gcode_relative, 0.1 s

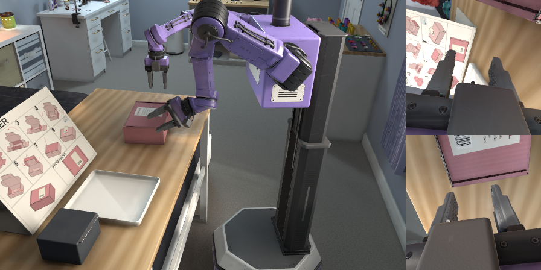R 495 -194 161, 0 0 -100, 99 -11 0, 50. L 494 96 136, 88 -10 -47, -47 5 -88, 50. Base. Camera 397 1258 750, -6 -86 -50, -100 6 1

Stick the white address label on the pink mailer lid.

T1 G91 G1 X-1.3 Y-18.8 Z3.3 A0.0 B0.0 C0.0 S69.6
